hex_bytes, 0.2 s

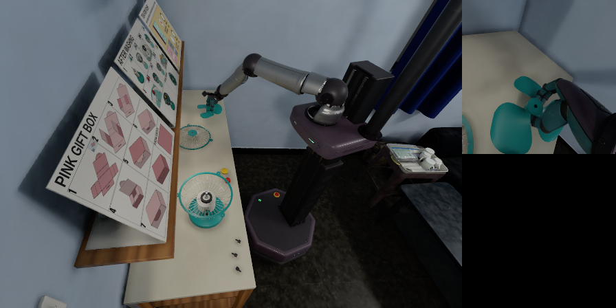R -77 884 1252, -14 99 -2, -34 -3 94, 31, tips 14 23 124, 23 71 125, 6 68 125, -10 43 56, -22 41 51. Base. Camera 957, 5 73 69, 100 -8 0

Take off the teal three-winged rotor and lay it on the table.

7C38529047FE805810D32800800800800800800800800800800800800800800800800800800
